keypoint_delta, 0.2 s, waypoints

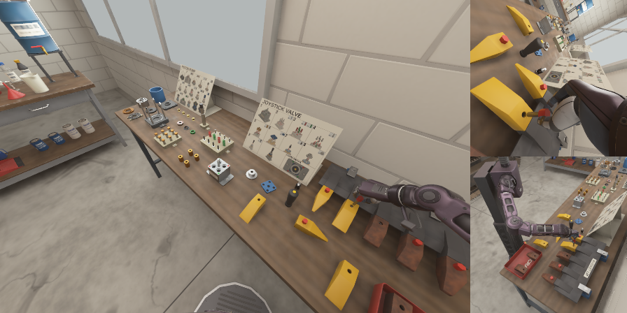R 457 518 294, 23 94 25, -73 0 69, 6, tips 13 25 105, 13 51 106, 6 37 56, -8 35 50, -18 34 45. Base. Camera 650, 0 71 70, 100 0 0

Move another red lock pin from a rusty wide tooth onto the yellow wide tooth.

R499503499497499505506499497t501505498i501494498m500500500r500500500l500500500 B500500500
